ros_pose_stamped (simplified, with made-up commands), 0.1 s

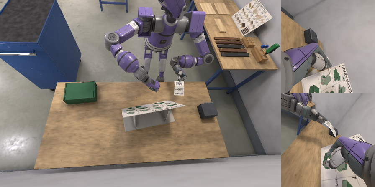R 503 -122 173, 1 5 -100, 23 97 5, 8, tips 15 30 124, 15 63 125, 6 43 74, -10 40 66. L 451 90 209, 87 -46 19, -50 -83 25, 0, tips 8 -50 121, 18 -43 123, 6 -44 74, -10 -41 66. Base. Camera 967 -309 1039, -44 9 -89, 5 100 8
right_pose: {position: {x: 0.5027, y: -0.1221, z: 0.1727}, orientation: {x: 0.117, y: 0.993, z: 0.027, w: 0.003}}
right_gripper: {position: 0.0082}
right_thumb: {thumb_x: 0.0148, thumb_y: 0.0302, thumb_z: 0.1239}
right_index: {index_x: 0.0152, index_y: 0.0634, index_z: 0.1252}
right_middle: {middle_x: 0.0065, middle_y: 0.0434, middle_z: 0.0739}
right_ring: {ring_x: -0.0100, ring_y: 0.0403, ring_z: 0.0657}
left_pose: {position: {x: 0.4507, y: 0.0903, z: 0.2091}, orientation: {x: 0.632, y: -0.074, z: 0.719, w: 0.280}}
left_gripper: {position: 0.0000}
left_thumb: {thumb_x: 0.0079, thumb_y: -0.0501, thumb_z: 0.1209}
left_index: {index_x: 0.0181, index_y: -0.0428, index_z: 0.1227}
left_middle: {middle_x: 0.0064, middle_y: -0.0440, middle_z: 0.0737}
left_ring: {ring_x: -0.0099, ring_y: -0.0407, ring_z: 0.0656}
base: {forward: 0.0000, left: 0.0000, turn_left: 0.000}

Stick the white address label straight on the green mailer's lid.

right_pose: {position: {x: 0.5027, y: -0.1219, z: 0.1726}, orientation: {x: 0.117, y: 0.993, z: 0.027, w: 0.003}}
right_gripper: {position: 0.0084}
right_thumb: {thumb_x: 0.0148, thumb_y: 0.0300, thumb_z: 0.1239}
right_index: {index_x: 0.0155, index_y: 0.0643, index_z: 0.1255}
right_middle: {middle_x: 0.0064, middle_y: 0.0433, middle_z: 0.0739}
right_ring: {ring_x: -0.0100, ring_y: 0.0403, ring_z: 0.0658}
left_pose: {position: {x: 0.4479, y: 0.0810, z: 0.2105}, orientation: {x: 0.626, y: -0.047, z: 0.720, w: 0.297}}
left_thumb: {thumb_x: 0.0155, thumb_y: -0.0433, thumb_z: 0.1241}
left_index: {index_x: 0.0172, index_y: -0.0499, index_z: 0.1252}
left_middle: {middle_x: 0.0065, middle_y: -0.0439, middle_z: 0.0736}
left_ring: {ring_x: -0.0099, ring_y: -0.0407, ring_z: 0.0657}
